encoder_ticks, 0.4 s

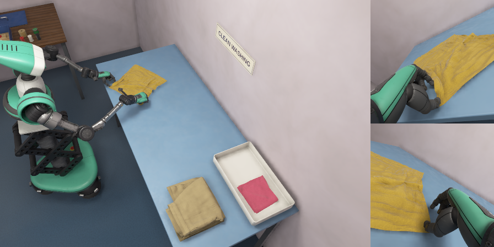R joints 50 20 -34 77 32 -46 20, 701 -97 822, 26 27 -93, 94 16 31, 20, tips 15 22 124, 15 71 125, 6 43 74, -10 40 66, -22 39 59. L joints 59 59 -72 122 11 -68 93, 540 177 822, 31 -12 -94, -92 -28 -26, 20, tips 15 -22 124, 15 -71 126, 6 -43 74, -10 -40 66, -22 -39 60. Torso joints 206. Base. Camera 344 -1517 2320, 28 57 -77, 91 -42 2
2612,2280,1666,2926,2408,1519,2273,20,15,22,124,15,71,125,6,43,74,-10,40,66,-22,39,59,2715,2719,1232,3433,2176,1280,3102,20,15,-22,124,15,-71,126,6,-43,74,-10,-40,66,-22,-39,60,206,0,0,2048

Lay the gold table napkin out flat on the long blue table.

2600,2291,1669,2944,2408,1516,2276,25,13,17,125,15,71,126,6,43,73,-10,40,66,-22,39,59,2715,2717,1231,3431,2175,1280,3102,24,14,-19,125,15,-71,126,6,-43,73,-10,-40,66,-21,-39,59,206,0,0,2048
